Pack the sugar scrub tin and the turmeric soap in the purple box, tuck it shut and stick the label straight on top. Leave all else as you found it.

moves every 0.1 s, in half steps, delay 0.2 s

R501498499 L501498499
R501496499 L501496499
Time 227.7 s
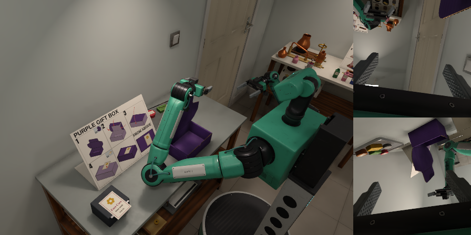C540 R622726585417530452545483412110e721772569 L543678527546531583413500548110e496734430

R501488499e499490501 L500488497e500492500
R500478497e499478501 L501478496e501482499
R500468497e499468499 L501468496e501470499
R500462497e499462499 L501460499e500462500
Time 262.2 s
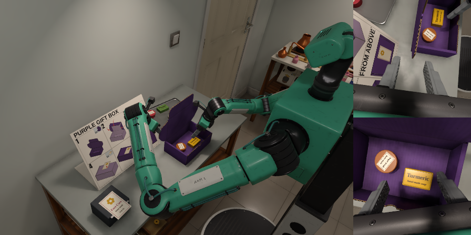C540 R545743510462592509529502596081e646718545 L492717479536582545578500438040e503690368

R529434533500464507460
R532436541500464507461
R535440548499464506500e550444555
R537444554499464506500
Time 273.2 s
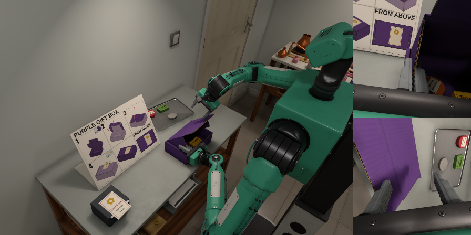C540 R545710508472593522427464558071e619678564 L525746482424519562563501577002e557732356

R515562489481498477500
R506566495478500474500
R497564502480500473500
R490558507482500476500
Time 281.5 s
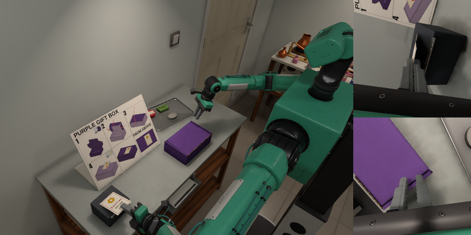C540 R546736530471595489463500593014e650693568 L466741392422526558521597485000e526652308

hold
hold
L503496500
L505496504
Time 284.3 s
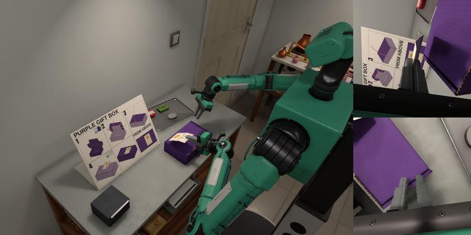C540 R546736530471595489463500593014e650693568 L534733487426531560524595481000e545730367

R489504481 L539522550
R475510466 L523528525
R462518451 L512530506
R454526444502502499500 L506526495
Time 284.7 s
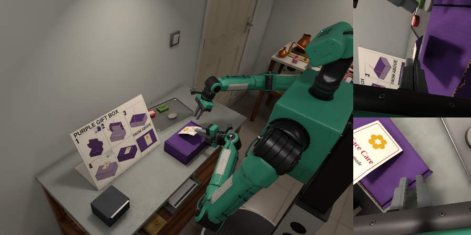C540 R545737529471595488463500593014e648693567 L545736502426531560524595481000e554736384

R458534446 L505522494
R467538458500502500500 L505522494
R481538474 L507520492
R495532489 L508518494
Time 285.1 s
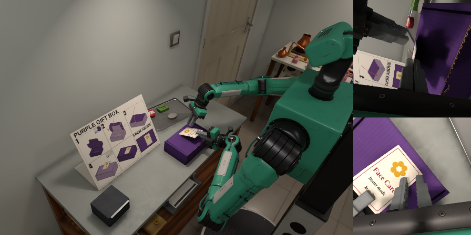C540 R537743519472595489464500593014e638698561 L547742503426531560524595481000e556736384

R500526497 L505512496e494498499
R502520499
hold
R502510499
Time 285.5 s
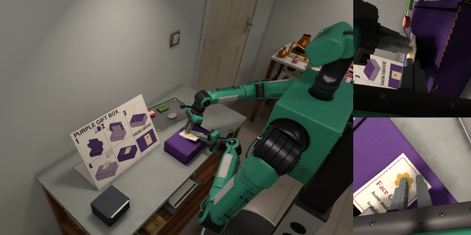C540 R534750515471595489464500593014e636701558 L548746502426531560524595481000e557737382

hold
hold
hold
hold
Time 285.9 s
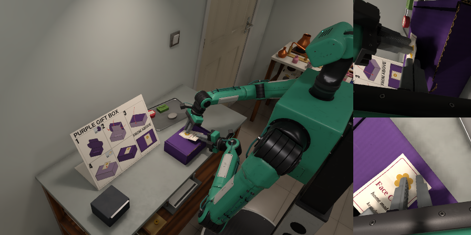C540 R534750515471595489464500593014e636702558 L548746502426531560524595480000e556736383

L498498497
hold
hold
L498500497500500500514
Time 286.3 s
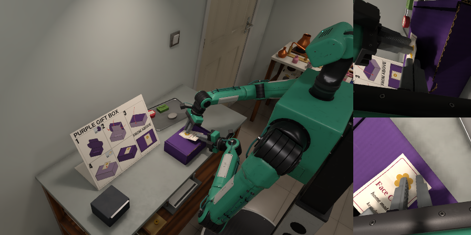C540 R534750515471595489464500593014e636702558 L548746502426531560524595480000e556736383

hold
hold
hold
L510494490
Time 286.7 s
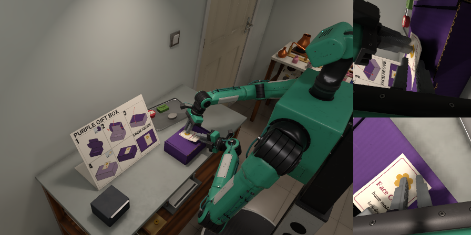C540 R534750515471595489464500593014e636702558 L548746502426531560524595480014e556736382

L527488476
L542482462
L546476454
R503502498 L536470441
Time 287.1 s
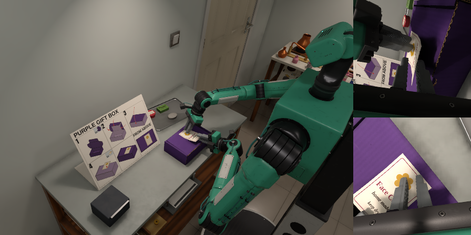C540 R534750515471595489464500593014e636702558 L550745500427531560524595480014e557737381

R505490496e498492507 L516464424e492492441
R515484489 L491460410500500500540e473480426
R526482478 L474458403501500502540e465468414
R532494472 L465458404501498502540e458460409
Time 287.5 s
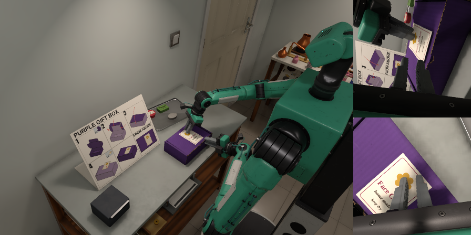C540 R534750515471595489464500593014e636701558 L557739487427531561524595480014e559737371

R527508476 L460462408501498502540e455452411
R517518485 L462468421500500500540
R506518495 L469476441500500500529
R503512500 L481484464
